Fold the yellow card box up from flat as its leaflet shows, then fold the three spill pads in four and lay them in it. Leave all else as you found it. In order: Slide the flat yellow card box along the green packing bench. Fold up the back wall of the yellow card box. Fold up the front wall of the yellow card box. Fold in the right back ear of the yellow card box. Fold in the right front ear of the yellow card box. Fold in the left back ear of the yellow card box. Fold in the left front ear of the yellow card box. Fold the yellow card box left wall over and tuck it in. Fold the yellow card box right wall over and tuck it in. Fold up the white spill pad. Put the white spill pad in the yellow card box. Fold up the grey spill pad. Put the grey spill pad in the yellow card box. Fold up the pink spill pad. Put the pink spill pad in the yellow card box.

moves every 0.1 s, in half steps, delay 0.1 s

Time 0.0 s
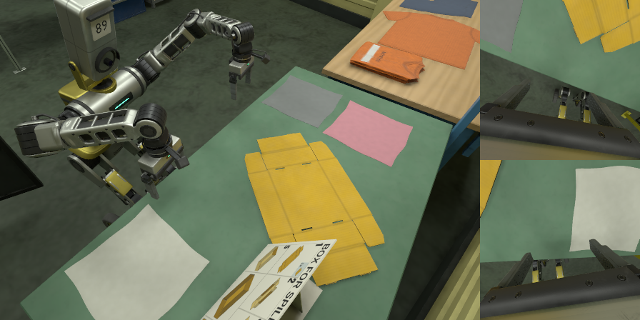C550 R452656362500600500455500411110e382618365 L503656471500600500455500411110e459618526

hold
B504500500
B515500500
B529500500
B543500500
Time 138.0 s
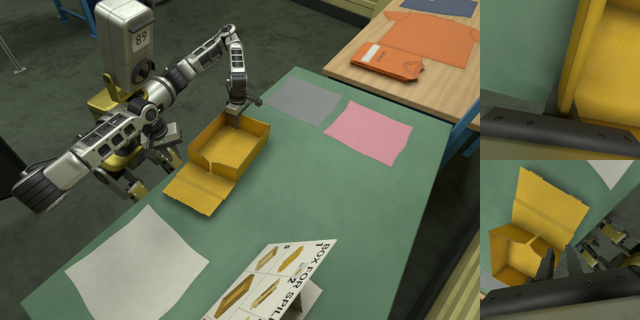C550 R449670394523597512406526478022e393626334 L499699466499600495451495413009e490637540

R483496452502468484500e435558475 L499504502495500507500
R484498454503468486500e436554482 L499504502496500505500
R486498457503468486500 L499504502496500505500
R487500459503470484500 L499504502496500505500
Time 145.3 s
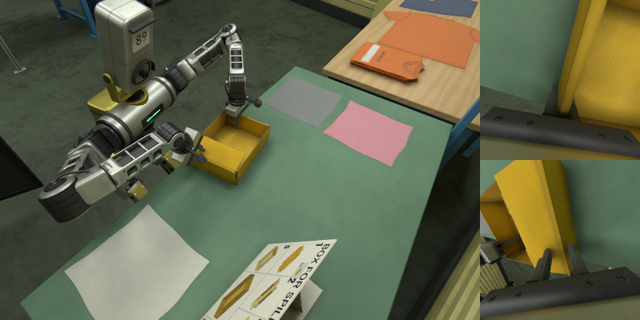C550 R467681409525586544458551425033e404634333 L499699466501600500451500413009e491635537

R502520501491500507500
R500520500487500508500
R500526500481500512500e532472524
R502534501476500515500
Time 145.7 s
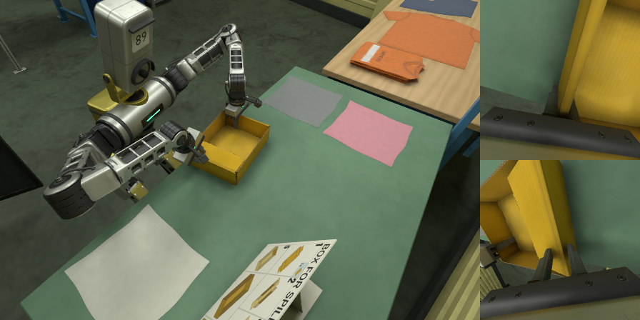C550 R467683410523589540456546423029e407632334 L499699466501600500451500413009e491635537

R501542503471500517500
R498544499467500520496
R499532497467500520500
R499526497470502519496
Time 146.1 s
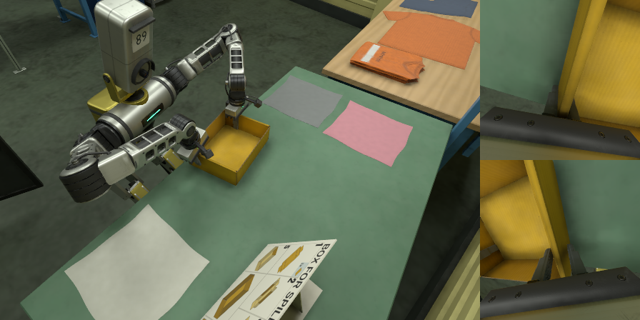C550 R468689411513596523453526416028e416626342 L499699466501600500451500413009e491635537

R499524497473502516500
R499522497476500513500
R499516496
R499510496494500504500e506494513
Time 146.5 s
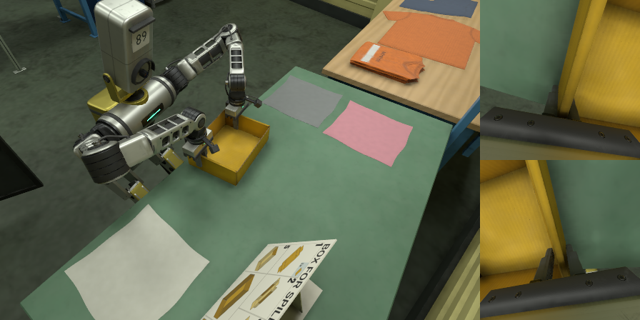C550 R468693411502600504451505413024e425622351 L499699466501600500451500413009e491635537

hold
hold
R498506495497500503495
R496504492
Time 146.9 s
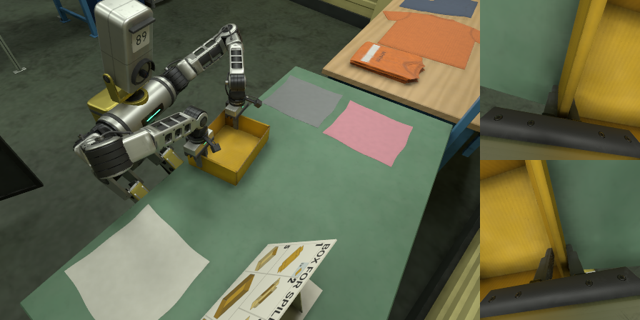C550 R468693411501600502451503413024e426621353 L499699466501600500451500413009e491635537

R494504492497500503494
R495504490
R496506492495500502504
R496508492495500502506
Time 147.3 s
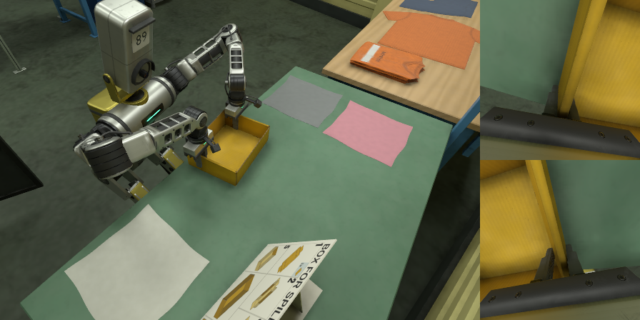C550 R467693411501600502451502413023e426621353 L499699465501600500451500413009e491635537

R496512492
R496516492
R498522493
R498528495
R498534495496502505500
R496538492496502505504
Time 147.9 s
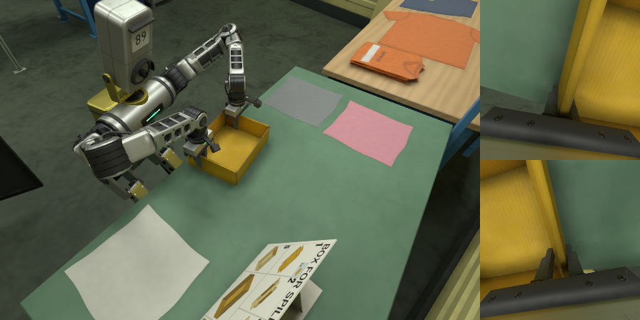C550 R467693410502600502451502413023e426621353 L499699465501600500451500413009e491635537

R496538492
R494538492
R495538490
hold
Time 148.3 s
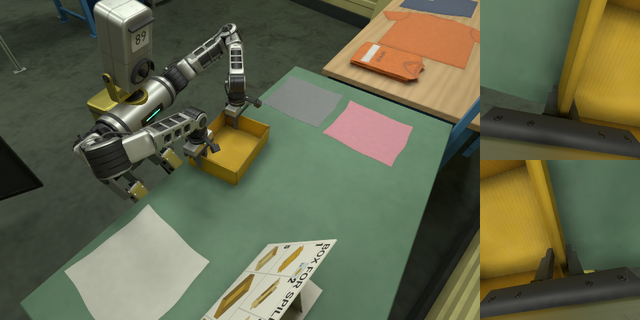C550 R468694411502600502451503413023e426621353 L499699465501600500451500413009e492635537

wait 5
R496528492495500507507
R498518495
R499508497
R499498497497500503492
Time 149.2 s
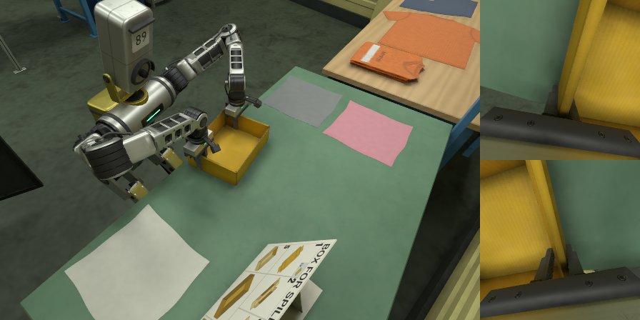C550 R468694411501600502451502413023e426621353 L499699465501600500451500413009e491635537

R499494497
R499494497497502503500
R498496495
hold
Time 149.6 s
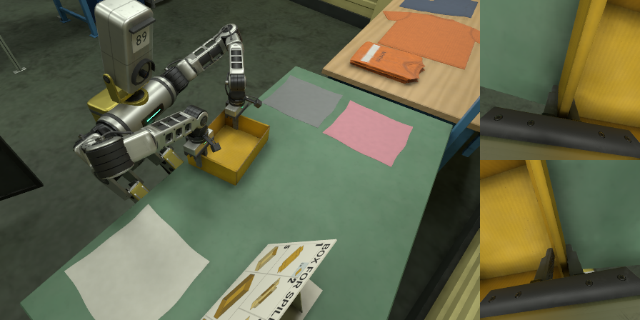C550 R467693411500600501451501413023e426621353 L499699465500600499451499413009e491635537

R496498492
R496500492497500503492
hold
hold
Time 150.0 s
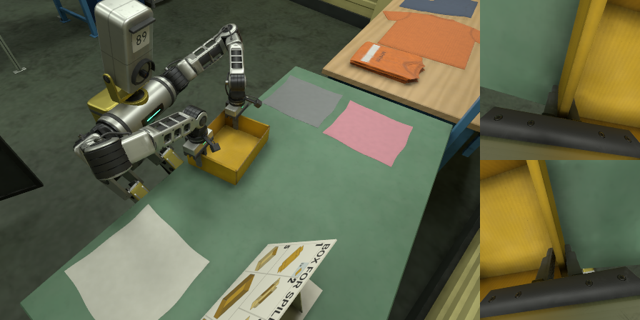C550 R467692410501600502451502413020e425621352 L499699465500600499451499413009e491635537

R498502495
R498502495497502503492
hold
hold
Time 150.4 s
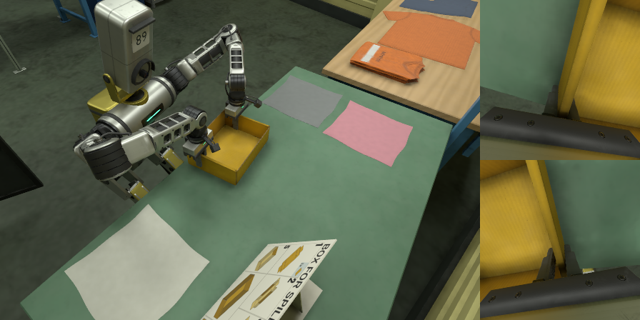C550 R467692410501600502451502413017e425621352 L499699465500600499451499413009e491635537

hold
R499502497497500503493
R501502498497500503510
R501502503497500503505
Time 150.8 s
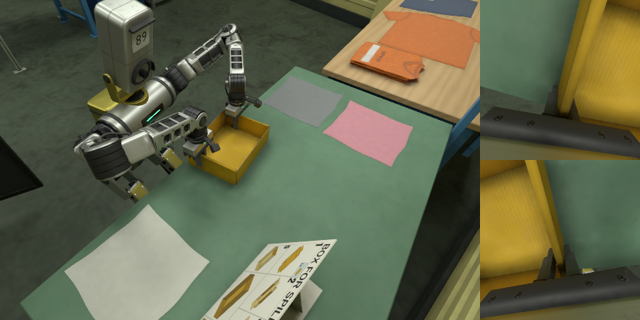C550 R467692410501600501451502413016e425621352 L499699465500600499451499413009e491635537

R504504506497502503507
R504506506
R503508503500500500505
R501510503e502498505
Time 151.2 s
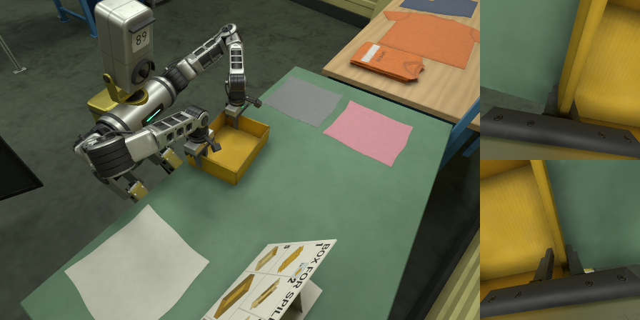C550 R468693411499600500450500413027e427621354 L499699466501600500451500413009e491635537

R501512503
R501512503
R502514501
R502514501
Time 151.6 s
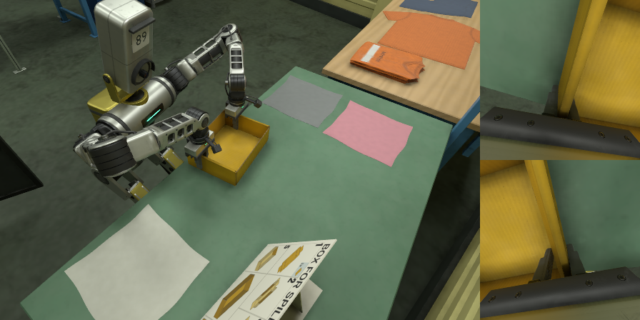C550 R468695411500600500451500413027e427621354 L499699466501600500451500413009e491635537

R500512500
R500512500
R500510500
hold
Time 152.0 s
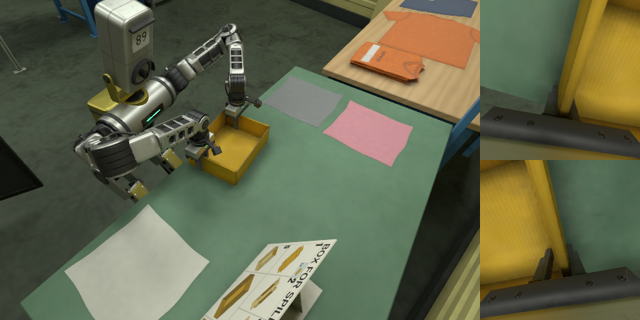C550 R468698411500600500451500413027e428622354 L499699466501600500451500413009e491635537

hold
hold
R499502497500500500493
R498502495
R498502495499500502492
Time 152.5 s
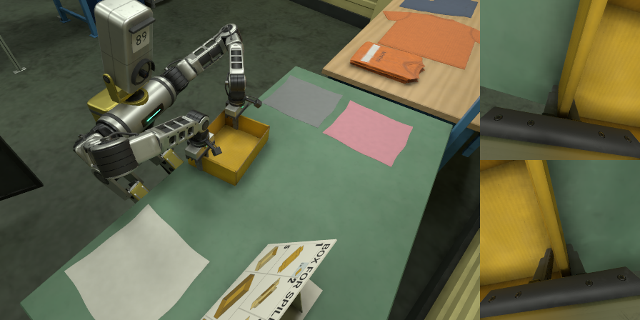C550 R468698411500600501451500413025e428622354 L499699466501600500451500413009e491635537

R498502495
R498500495497500501492
R496500492
R499502496497500501494
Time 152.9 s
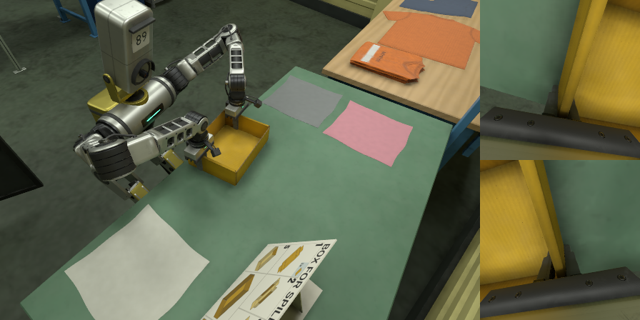C550 R467698410500600501451501413015e427622353 L499699466501600500451500413009e491635537

hold
R500502500497500501497
R500502500499500502496
R500502500
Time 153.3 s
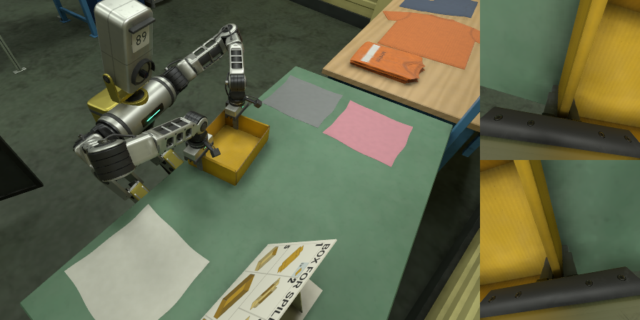C550 R467698409500600501451501413010e427622353 L499699466501600500451500413009e491635537

hold
R500502500500502500497
R500502500500502500497
R500502500500500500497
R501502498500500500497
R500502500500500500497
R500502500500500500497
R500502500500500500497
R500502500500500500497
hold
R500506500
R500508500
R501512498
R501514498
R501516498
R501520498
hold
R501522498500500500505
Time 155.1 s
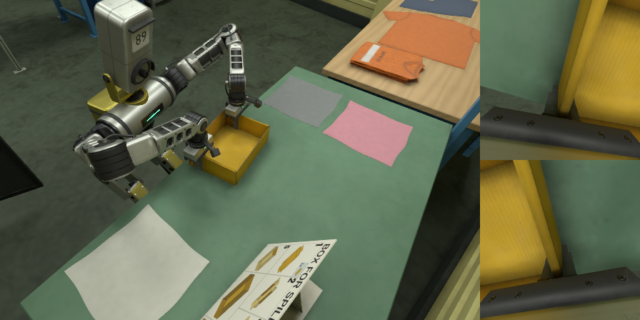C550 R467698409500600500451500413009e427623353 L499699466500600500451500413009e491635537

hold
hold
hold
hold
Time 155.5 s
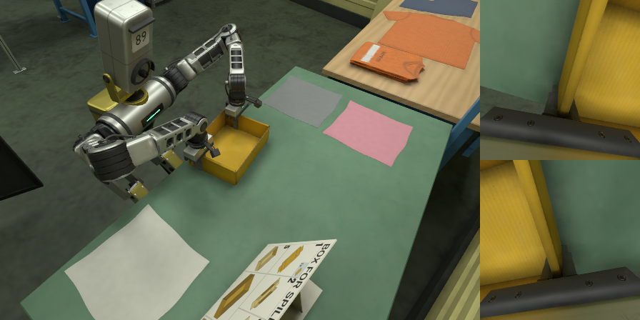C550 R467698409500600500451500413009e427623352 L499699466500600500451500413009e491635537

hold
R500510500 L499504502
R500502500 L499500502
R504492501 L503492503
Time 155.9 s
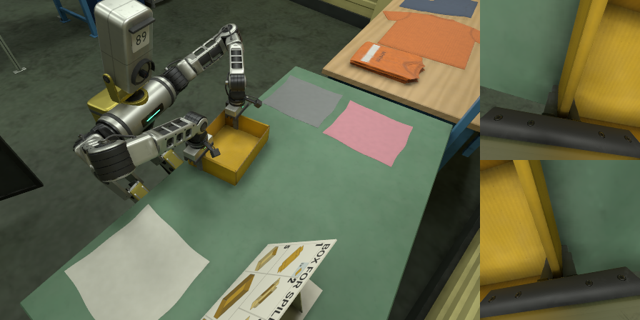C550 R467698409500600500451500413009e427623352 L499699466500600500451500413009e491635537

R508484503499502502500e501488509 L509484505
R520482509 L525482509500502500500
R534484518498504499500 L541486517500504500500
R549492528500506500500 L562492524500506500500e495506509
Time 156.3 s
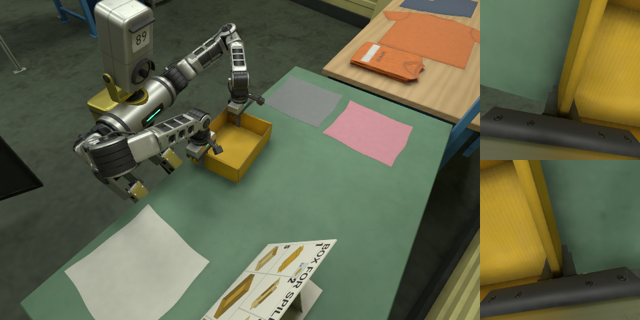C550 R470695411499600500450500413009e428621354 L502696467500600500450500413009e491635538

R564496535500508500500 L577496529500506500500
R575500541500510500500 L590498534501508498500
R580502545498510499500 L596500536501508498500e510524501
R578504544499510497500 L594504535501508498500e515524495
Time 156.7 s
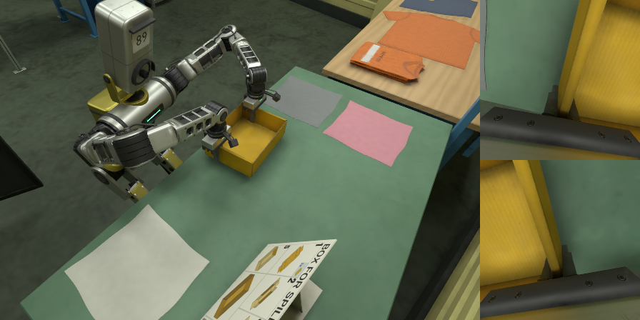C550 R484694419499600501445500416009e437623363 L519695473499600500445500416009e491637539

R573508541501508498500 L588506533501506498500e512512491
R561512532501506498500 L571510527501506498500
R547516523498506499500 L555514519501504498500
R528516512498504499500 L534514512
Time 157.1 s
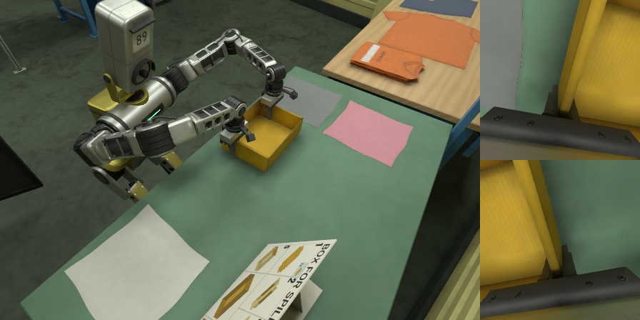C550 R498696427499600501441500419009e446628376 L536697480500600500441500419009e493641538

R513512505 L517512506
R504508499 L506508502500500500500
R501506498
R499504497
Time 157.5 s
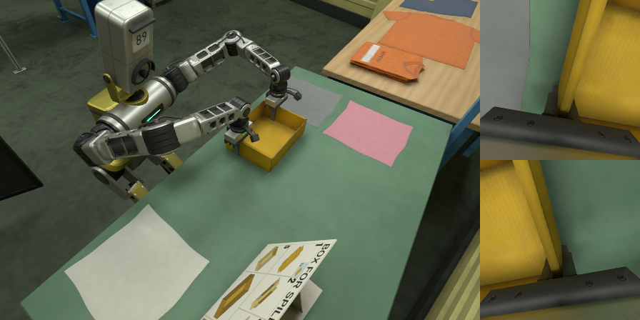C550 R501698429500600500440500420009e449631380 L540699481500600500440500420009e494642537

hold
hold
R500500500500500500500 L500500500500500500500
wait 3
R500500500500500500510 L500500500500500500510
R499500497500500500509 L498500499500500500509
R499502497
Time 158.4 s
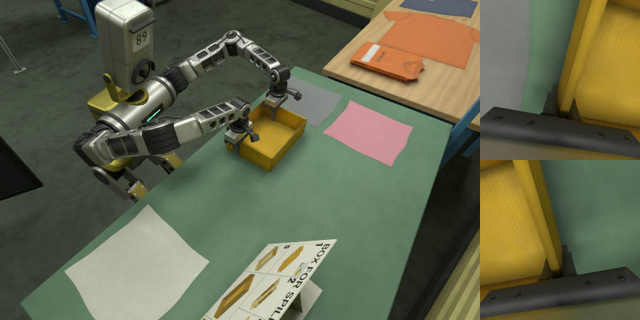C550 R501698429500600500440500420014e449631380 L540699481500600500440500420019e494642537

L498500499502500501500
R500500500499500502510 L500500500502500501510
L500500500
R500496500500500500504 L500496500500500500514
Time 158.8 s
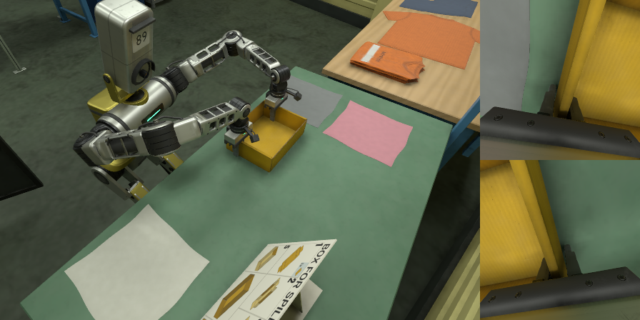C550 R501698428499600500440500420028e449631380 L540699481500600501440501420018e494642537

R500478500 L500478500
R500452500500500500503 L500454500500500500504
R500430500 L498430499
R500416500500500500507 L500416500500500500506
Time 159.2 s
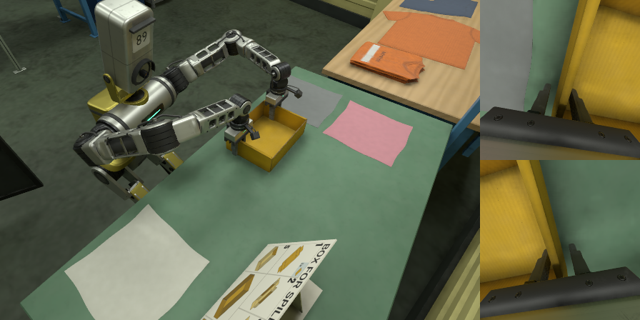C550 R501693428499600500440500420035e448629380 L540694481500600500440500420036e494640536

R500412500 L500412500
R500416500500500500504 L500416500500500500504e492466487
R500432500 L500432500
R500452500 L500452500
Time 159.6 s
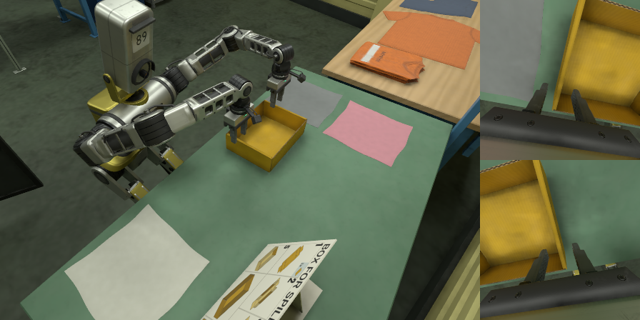C550 R501675428499600500440500420046e445623382 L540676481500600500440500420046e493634534

R500474500 L500474500
hold
hold
hold
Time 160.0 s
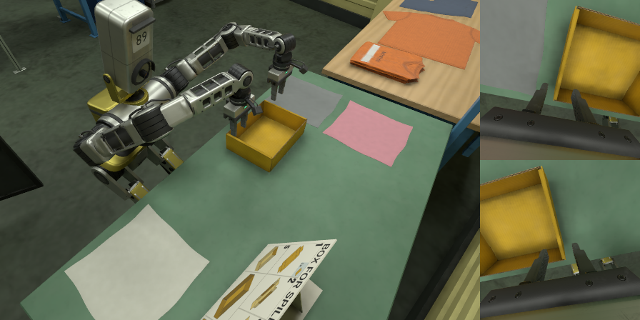C550 R501668428499600500440500420046e444621384 L540669481500600500440500420046e493632532

hold
hold
L499500502
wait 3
B500500499
B501500492
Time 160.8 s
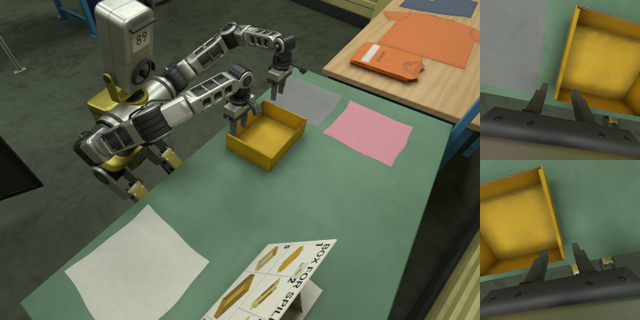C550 R501669428499600500440500420046e445621384 L539669481500600500440500420046e492632533

B503500480
R501500498 L499500497 B504500467
L499500496 B505500455
B507500445
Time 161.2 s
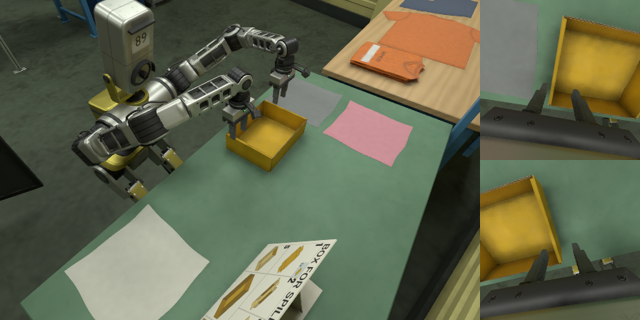C550 R500669422499600500436500423046e442621381 L542669473500600500436500423046e497632527

R501500498 B508499437
L501500498 B509499430
R499500497500502500500 B509499425
B510500423
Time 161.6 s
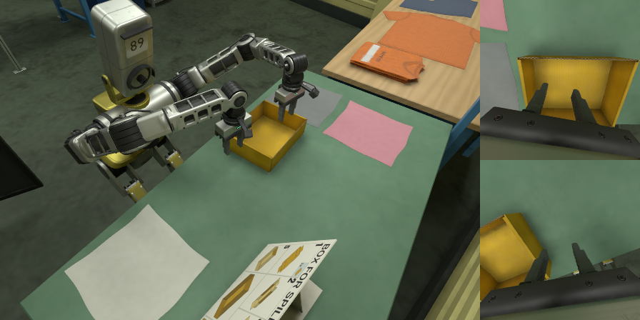C550 R495669402499600500423500436046e430621372 L545669444500600500423500436046e512632506

B510500422
B510499424
B509499428
B508499434
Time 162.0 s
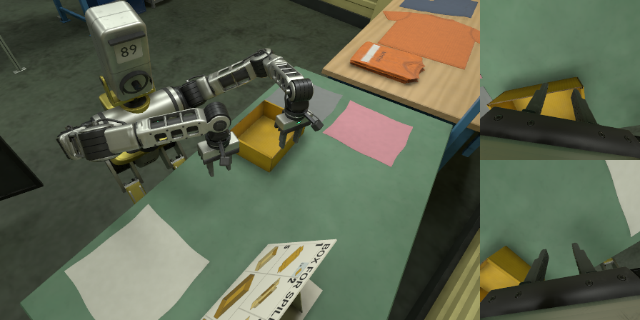C550 R484669379499600501410500456046e414621365 L543669408500600500411500455046e524632476

B507500441
B506500451
R501500503 B505500462
L501500503 B503500474
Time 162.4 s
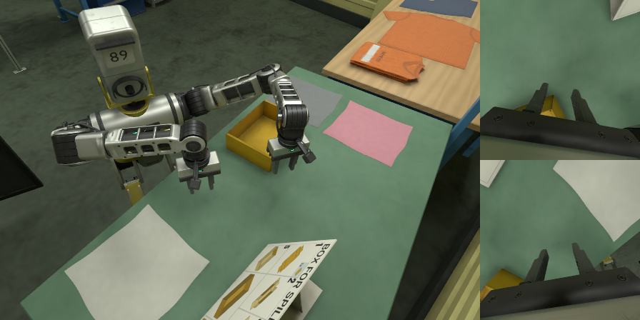C550 R472669363500600501404500473046e401621362 L535669382500600500404500472046e529632451

B501500487
R501498503500498500500 L503500503
L501500503
hold
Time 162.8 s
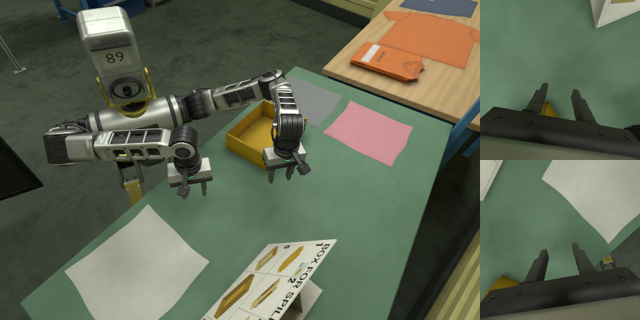C550 R469668360500600501403500477046e397621362 L532669375500600500403500477046e529632445

hold
R497500497 L496500499500498500500
R484500484500504500500 L475500493500486500500
R471500468500510500500 L452500487500472500500
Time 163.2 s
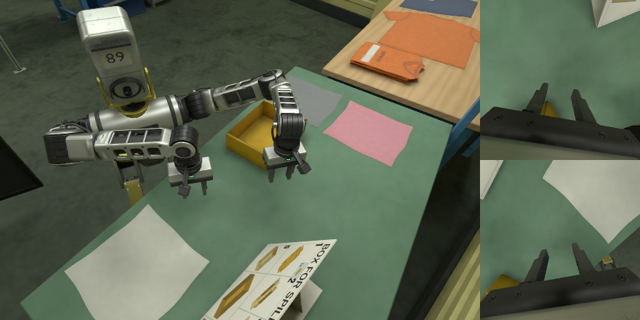C550 R469668360500600501403500477046e397621361 L532669375500600500403500476046e529632445

R463500461500512500500 L440500483500466500500
R463500461500512500500 L440500483500466500500
R463500459500512500500 L440500483500466500500
R463502459500512500500 L442500484500464500500e485478482
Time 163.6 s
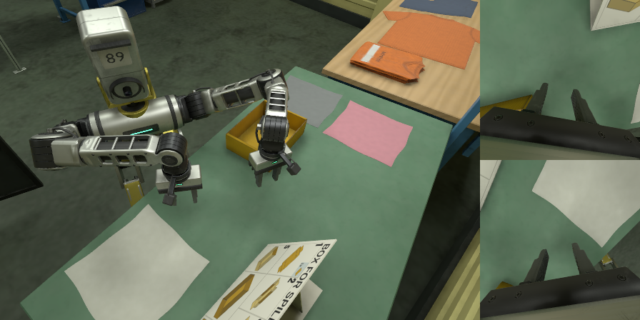C550 R462668352500600501401500484046e390621357 L521669372501600500411501455046e528629442

R463502461500512500500 L445502483499464502500e483478481
R463500461500512500500 L445502483499464502503
R463500461499512502500 L447502483500466500500
R463502461499512502503 L447500483500466500500
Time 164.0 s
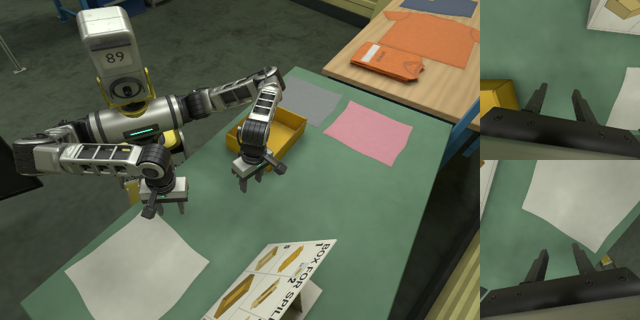C550 R454669344500600501400500493046e383621354 L509669369500600500426500433049e524625438

R463502461500514500500 L447500481499464502500
R463502459500514500500e468498493 L449502482500464500500
R463502459500514500500 L451504483500466500500
R465500460500514500500 L451502483500466500500e476480479
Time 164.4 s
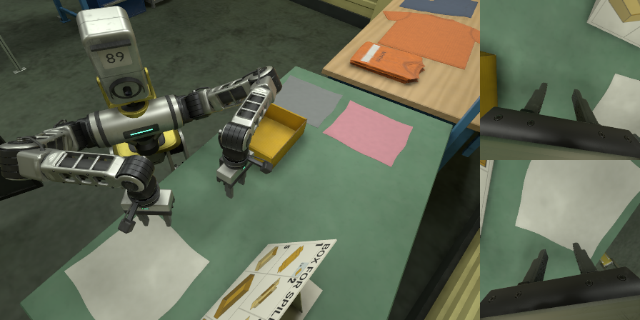C550 R446669336500600501400500503049e376622351 L497669365500600500445501416049e520622433

R463502461500514500500 L452502481499466502500e472478477
R463502461498514499500 L454502481500466500500
R465502460498516499500 L455502482500464500500
R465502460500516500500 L455502482500464500500
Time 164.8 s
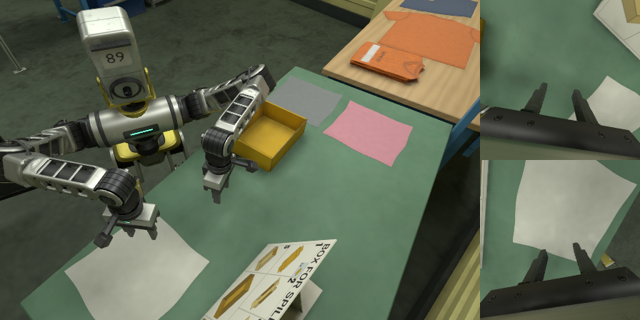C550 R438669327500600501401500514049e370622350 L487670361500600501468501405049e514618427

R463504461499516502500 L455504482499466502500
R463506461499516502500 L456504480498466499500
R465506460500516500500 L458504481500466500500
R465506460500518500500 L458504481500466500500
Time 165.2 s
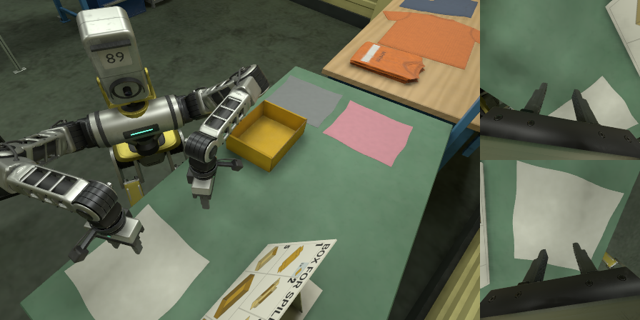C550 R430670319500600500403500526049e365624348 L477671357500600500494500400049e509615422

R463506459500518500500 L460506482499464502500
R465506462500518500500 L460506482500464500500e466486482
R465508460500520500500 L460506482500466500500e462486480
R465508460500520500500 L460504482498466499500
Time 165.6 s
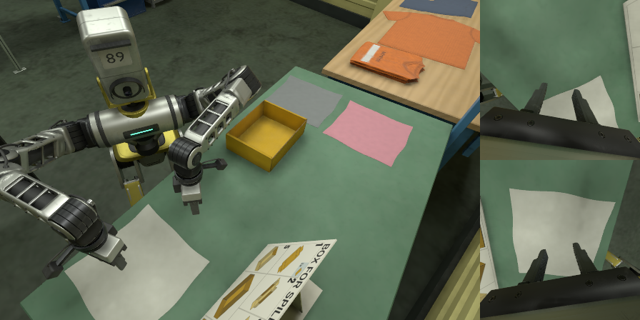C550 R423671310500600501408500538049e361626347 L469672353500600501520501402049e502613417

R467512463498520499500 L462506480500466500500
R470516466497520501500e490504499 L462508480500466500500
R475528470499518502500e493508495 L464516481499466502500
R480536474500514500500e492514493 L466526482497466501500
